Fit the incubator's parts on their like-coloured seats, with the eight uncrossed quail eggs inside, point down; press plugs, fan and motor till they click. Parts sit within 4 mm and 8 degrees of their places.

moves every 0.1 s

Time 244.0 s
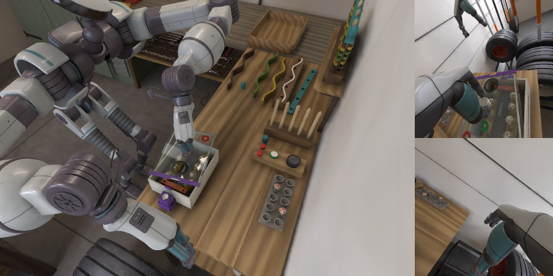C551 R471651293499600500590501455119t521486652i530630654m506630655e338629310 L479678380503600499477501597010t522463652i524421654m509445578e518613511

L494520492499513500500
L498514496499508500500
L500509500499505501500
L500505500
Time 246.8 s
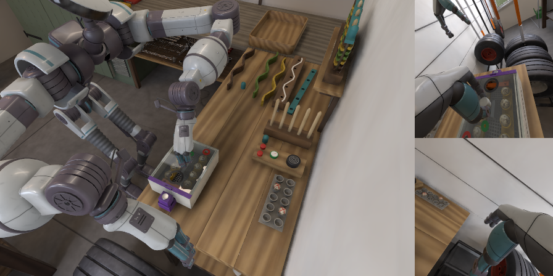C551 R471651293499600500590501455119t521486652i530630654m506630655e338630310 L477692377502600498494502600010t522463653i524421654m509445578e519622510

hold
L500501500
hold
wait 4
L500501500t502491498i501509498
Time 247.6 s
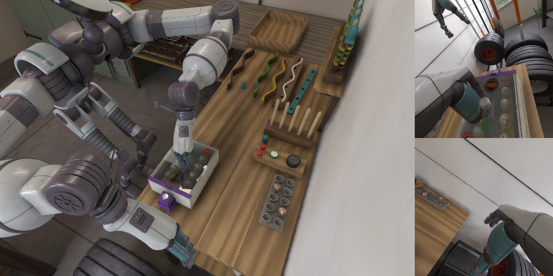C551 R471651293499600500590501455119t521486652i530630654m506630655e338630310 L476692377502600498494502600010t522463653i524421654m509445578e519622510

Lt499500500i500501500e499496498
Lt500501500i500499500
hold
Lt500501500i500499500
hold
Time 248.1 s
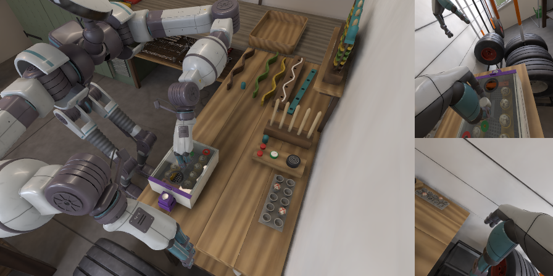C551 R471651293499600500590501455119t521486652i530630654m506630655e338630310 L476692377502600498494502600013t521465653i524419655m509445578e519621510

L500500500t501503500i500497500
hold
Lm500500501
Lt499501500i499498500m500501507
L500495500t499501500
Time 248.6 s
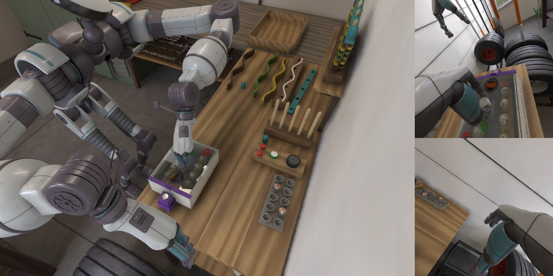C551 R471651293499600500590501455119t521486652i530630654m506630655e338630310 L476692377502600498494502600017t522468653i523416655m509445580e519621510

L500486500m500500507
L500480500m500500507
L500482500501500500500m500500503
L500487500502500501500m500500503
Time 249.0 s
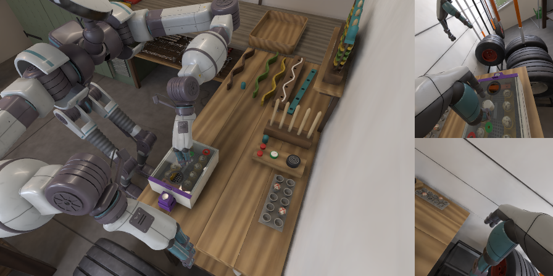C551 R471651293499600500590501455119t521486652i530630654m506630655e338630310 L476687377503600498494502600018t521469653i523415655m509446589e519618510

L500492499m500500503
L500496499
L500499500
Lm499500501
hold
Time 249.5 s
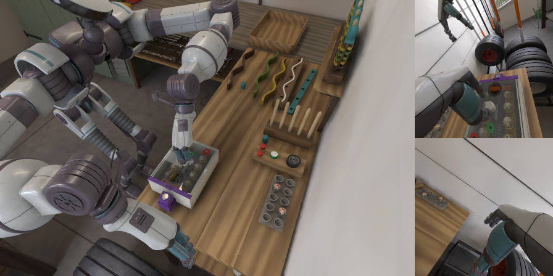C551 R471651293499600500590501455119t521486652i530630654m506630655e338630310 L476684377502600500494500600018t521469653i523415655m508446592e519617510

Lm500500501
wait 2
Lt500502501i500497501m500500501
Lt500511502i500487502m499499511
Lt500526502i503474502m498482541
Lt500535500i508464499m497448557
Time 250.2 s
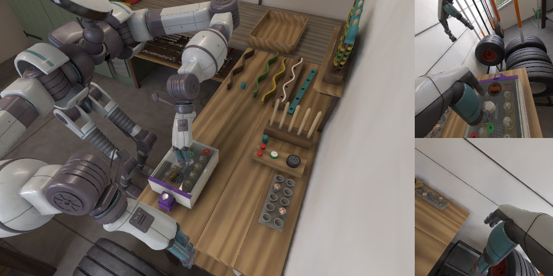C551 R471651293499600500590501455119t521486652i530630654m506630655e338630310 L476684377502600500494500600036t521480655i523402657m508445609e519617510

Lt500533497i507472497m499431546
Lt500522496i508483497m502449520
Li505492498m503472502
Lt500504499m502487499
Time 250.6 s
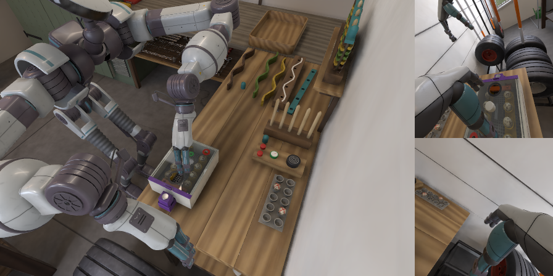C551 R471651293499600500590501455119t521486652i530630654m506630655e338630310 L476684377502600500494500600117t521513652i533372654m508378654e519617510

Lm501491500
Lt500495502i500502501m500502501
L508500501500497500500t500490502i500507501m500509501
L520500502500494500500t500487501i500511501m500512500e500498506
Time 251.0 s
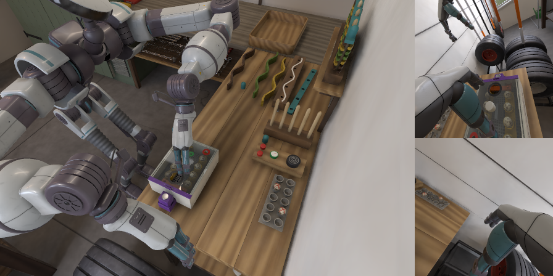C551 R471651293499600500590501455119t521486652i530630654m506630655e338630310 L477684377502600500493500600115t521510653i534373655m509375655e519617510

L535500503500490500500t500487500i500512500m500511500e501499512
L546500503500487500500t500490500i500510500m500510500e501499513
L554501504500485500500t500491500i500510500m500511500e501501513
L557500505500485500500i500510500m500511500e501501514
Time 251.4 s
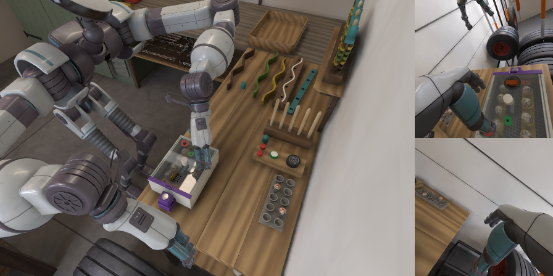C551 R471651293499600500590500455119t521486652i530630654m506630655e338630310 L495683378501600500476500597086t521495653i534388655m509389655e519617515

L557502505500485500500t500495500i500510500m500505500e501502512
L556501504500485499500t500496500i500504500m500505500e501503509
L556501504500485499500i500503500e501503507
L556502505500486499500t500497500e500502504
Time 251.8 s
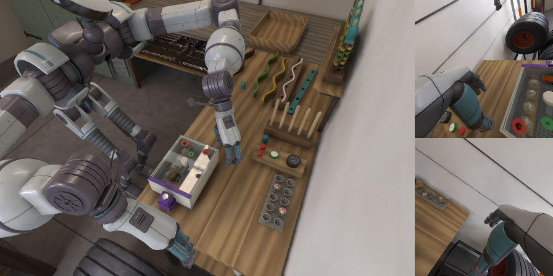C551 R471651293499600500590501455119t521486652i530630654m506630655e338629310 L518684380501600500456500590072t521489653i534397655m509397655e519618519

Re500498500 L557501505500486499500t500499500i500501500e500502502
L556504505500486499500t500494500i500504500m500504499e501505498
L557499503500486499500t500499500i500501500m501500500e500501496
L555505505500486499500t500499500i500499500m500499500e500502495
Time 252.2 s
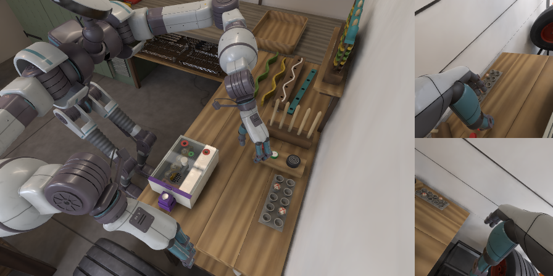C551 R472651293499600500590500455119t521486652i530630654m506630655e338628310 L542684382501600500439500579066t521486653i534400655m509400654e520619519

L556506505500486499500i500498500m500498500e501506492
L557504504500486499500e500504490
L556508505500486499500e500505487
L555510505500485499500e500507483
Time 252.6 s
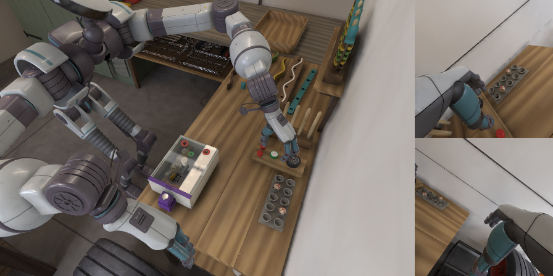C551 R471651293499600500590501455119t521486652i530630654m506630655e338629310 L565687384500600501425500566068t521486653i534398655m509398654e520621515

L551513504500486499500e500509481
L545516503500486499500
L532517502500489499500
L519516501500492499500
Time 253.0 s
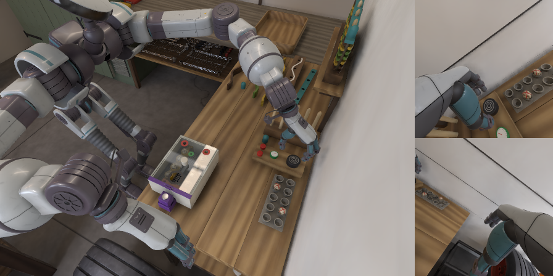C551 R471651293499600500590501455119t521486652i530630654m506630655e338629310 L583692386500600501413499550068t521486653i534398655m509398654e519625507

L508511500
L503508500500498499500
L501504500500499499500
hold
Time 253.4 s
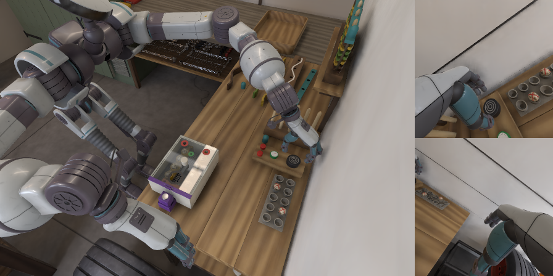C551 R471651293499600500590501455119t521486652i530630654m506630655e338629310 L586695386500600501412500547068t521486653i534398655m509398654e519627506

L499500500
hold
hold
hold
L500508500
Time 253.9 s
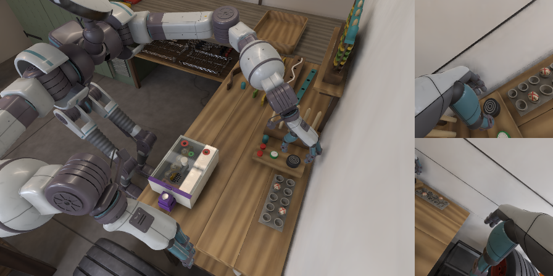C551 R471651293499600500590501455119t521486652i530630654m506630655e338629310 L585696386501600501412501547068t521486653i534398655m509398654e519627506

L500517500
L500523500e501509496
L501522500e500508498
L500518500e500506498
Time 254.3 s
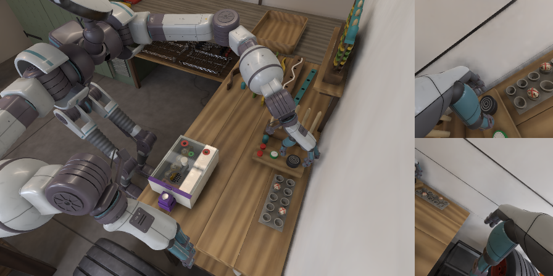C551 R471651293499600500590501455119t521486652i530630654m506630655e338629310 L586703386501600501411500547068t521486653i534398655m509398654e520631505

L500514500e500506499
hold
L500502500
Lt500498500i500501500m500502500
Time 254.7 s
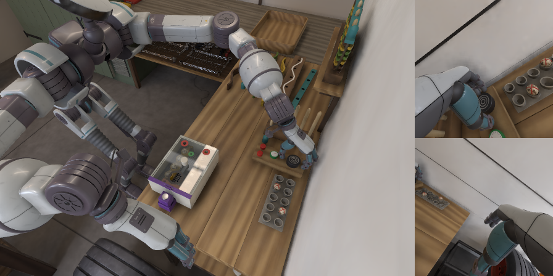C551 R471651293499600500590501455119t521486652i530630654m506630655e338629310 L586707386501600501412501547068t521486653i534398655m509398654e520632505

Lt500495500i500505500m500505500
Lt500492500i500508500m500508500
Lt500490500i500511500m500510500
Lt500489500i500511500m500511500
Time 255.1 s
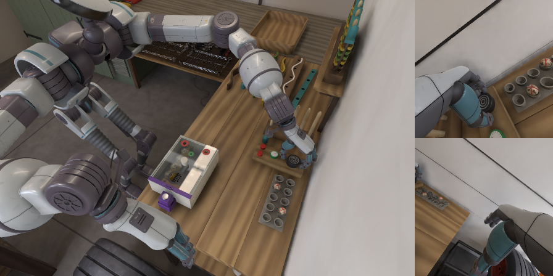C551 R471651293499600500590501455119t521486652i530630654m506630655e338629310 L586707386501600501412501547053t522479653i534405655m509405654e520632505

Lt500497500i500506500m500505500
Lt500501500i500501500m501500500
Lt501486497i499508498m500506498
Lt503469492i498515496m499513495
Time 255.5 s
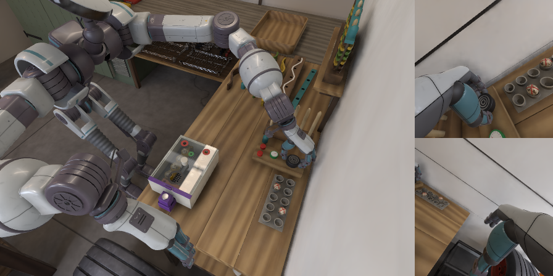C551 R471651293499600500590501455119t521486652i530630654m506630655e338629310 L586707386501600501412501547047t521477653i534410655m509409654e520632505

Lt504458486i498521494m499519493
L500498500t504460488
L500491500t504459487i497523494m499520494
L500484500t504460487i497523494
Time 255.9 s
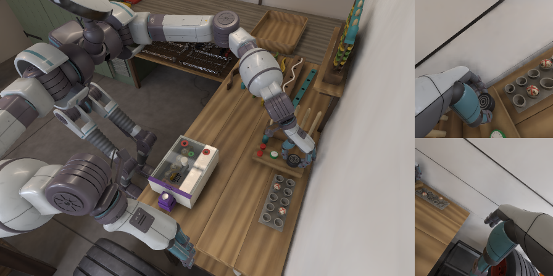C551 R471651293499600500590501455119t521486652i530630654m506630655e338629310 L586705386501600501412501547043t522474653i534410655m508411654e520632505

L500482500t503463489i497521495m499518495
L499486500t503467491i498519496m500516495
L500491500t502471493i498517497m500514496
L500495500t502475494i499515497m500512496
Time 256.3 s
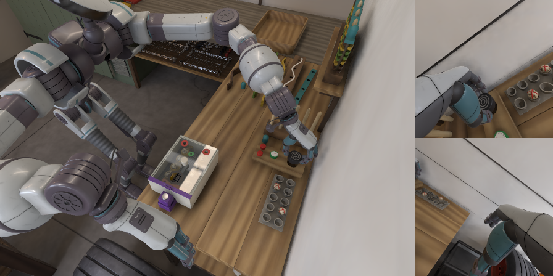C551 R471651293499600500590501455119t521486652i530630654m506630655e338629310 L585700386501600501412501547044t522475653i534410655m508411654e520629506

Lt501478495i499513497m500510497
Lt501481496i499511497m500509497
Lt501482497i498510498m500508498
Lt501479496i498511498m500509498
Lt502473494i498514497m500512497
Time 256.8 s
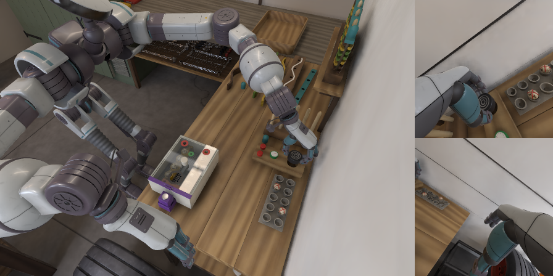C551 R471651293499600500590501455119t521486652i530630654m506630655e338629310 L585699386501600501412501547045t521476653i534411655m508411654e520629506

Lt502471493i498515497m500513496
Lt502472493
Lt502473494m500512496
L498499499t502474494i498514497
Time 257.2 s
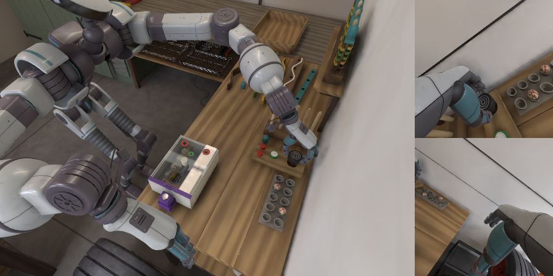C551 R471651293499600500590501455119t521486652i530630654m506630655e338629310 L585699386501600501412501547044t521475653i534411655m509411654e520629506

L489495498
L478490496e500490503
L464485494e499484507
L454482491e499483504
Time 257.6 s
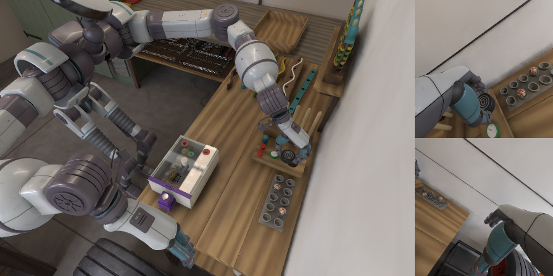C551 R472651293499600500590501455119t521486652i530630654m506630655e338629310 L575695384501600500411501546044t521475653i534411655m509411654e519626507

L448483490e498482503
L446485489
L446485488
L444489489e497487493
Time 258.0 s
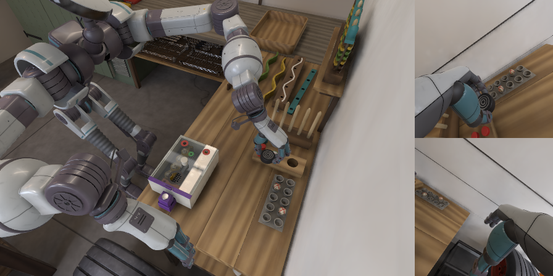C551 R471651293499600500590501455119t521486652i530630654m506630655e338629310 L553689380502600500411501546044t521475653i534411655m509411654e519619508

L444489489e496485491
L444488488e496487489
L445490488e495488484
L445490487e495489483
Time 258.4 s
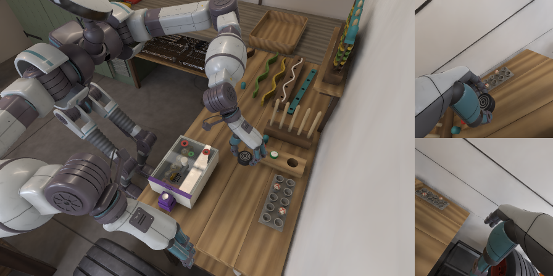C551 R471651293499600500590501455119t521486652i530630654m506630655e338629310 L530685375502600500411501546044t521475653i534411655m509411654e517614504

L444492488501500500500e494489480
L445491487e493488478
L445493488e492489476
L445494488e491490474
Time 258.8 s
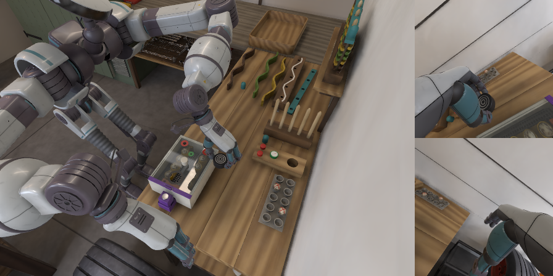C551 R471651293499600500590501455119t521486652i530630654m506630655e338629310 L507682370502600500411502546044t521475653i534411655m509411654e514609495

L445495488e490493471
L444496487e489493470
L444498487e487494467
L446501488500500500500e486494467
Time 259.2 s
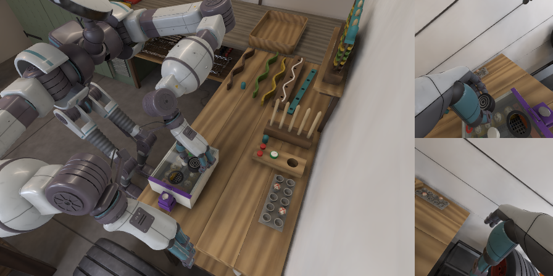C551 R471651293499600500590501455119t521486652i530630654m506630655e338629310 L484681365502600500411502546044t521475653i534411655m509411654e510606483

L450507489e487499468
L458511491e488502471
L472513493
L485513496
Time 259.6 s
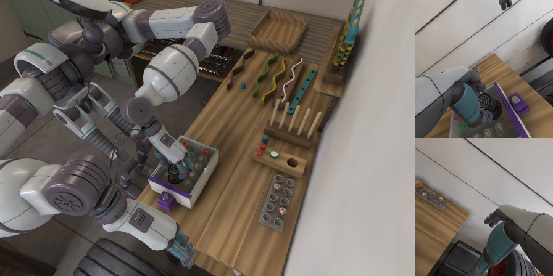C551 R471651293499600500590501455119t521486652i530630654m506630655e338629310 L469685362502600500411502546044t521475653i534411655m509411654e505607471

L495510499
L498506500
hold
L500501500
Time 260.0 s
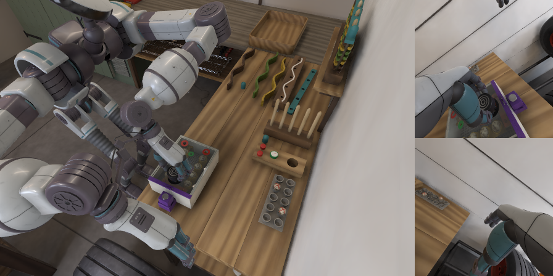C551 R471651293499600500590501455119t521486652i530630654m506630655e338629310 L468687362502600500411502546044t521475653i534411655m509411654e505608470

hold
hold
hold
L500503500
L500507500
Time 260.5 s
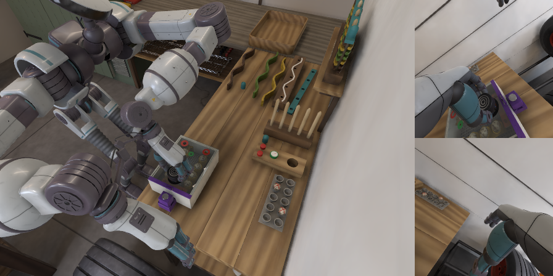C551 R471651293499600500590501455119t521486652i530630654m506630655e338629310 L468688362502600500411502546044t521475653i534411655m509411654e505609470

L500509500
L500509500
L500506500
L500504500
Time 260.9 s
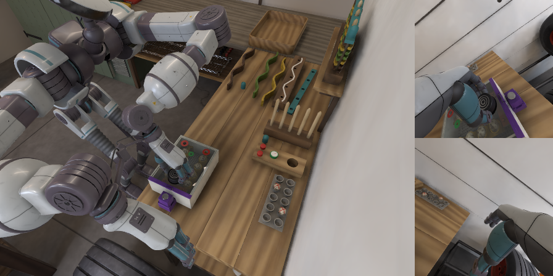C551 R471651293499600500590501455119t521486652i530630654m506630655e338629310 L468692362502600500411502546044t521475653i534411655m509411654e505611469

hold
hold
L500500500
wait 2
L500503500t504463489i498519495m500517494
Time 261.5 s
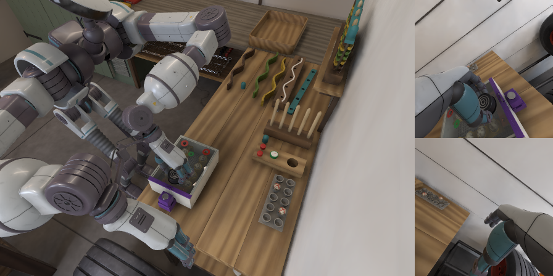C551 R471651293499600500590501455119t521486652i530630654m506630655e338629310 L468692362502600500411502546044t521475653i534411655m509411654e505611469

L500506500t505459487i498522494m500519493
L500509500t505457486i497524494m499521493
L500511500e499503497
L500514500
